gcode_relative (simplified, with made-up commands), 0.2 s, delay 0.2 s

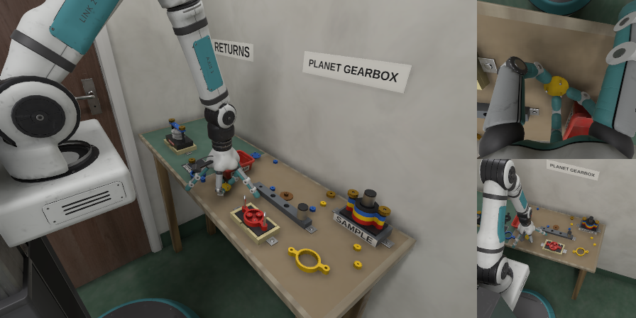R 448 40 10, 0 0 -100, 72 70 0, 36, tips 0 -26 133, 111 -36 131, 15 21 133, -15 21 132, -110 -36 132. Base. Camera 106 -549 511, 49 72 -50, 82 -57 -2

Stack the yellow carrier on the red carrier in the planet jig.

G91 G1 X0.8 Y-0.1 Z6.8 A0.0 B0.0 C0.0 S20.8
M100 (thumb) 0.0 0.9 -1.1
M100 (index) -3.5 1.2 2.9
M100 (little) 3.4 1.2 2.3
